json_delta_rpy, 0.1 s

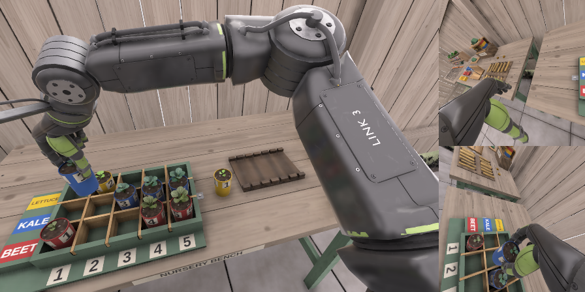R 476 110 1014, -1 0 -100, 76 65 0, 44, tips 15 17 125, 21 78 126, 4 76 127, -10 40 66, -22 39 60. L 351 461 1038, 1 -1 -100, -82 -58 0, 96, tips 15 12 123, 21 -106 124, 4 -106 125, -13 -107 122, -28 -104 102. Base. Head -25 38. Camera 100 -34 1286, 72 -33 -61, -42 -91 0

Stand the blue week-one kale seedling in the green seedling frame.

{"right": {"position": {"x": 8.1, "y": 19.8, "z": -7.2}, "rotation": {"roll": 0.0, "pitch": -0.1, "yaw": -1.5}, "grip": 0.31}}
